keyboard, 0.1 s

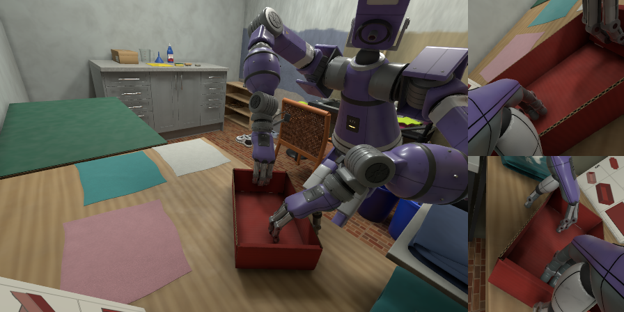R 120 361 568, 0 100 7, 1 7 -100, 28, tips 15 31 124, 21 73 125, 4 74 125, -12 71 122. L 181 387 380, 3 100 0, 100 -3 3, 85, tips 15 3 124, 21 -97 125, 4 -98 125, -13 -97 122. Base. Camera 406, 4 46 89, 100 -8 0

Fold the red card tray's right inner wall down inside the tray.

R> w1 x2 thumb 0 2 0 L> x1
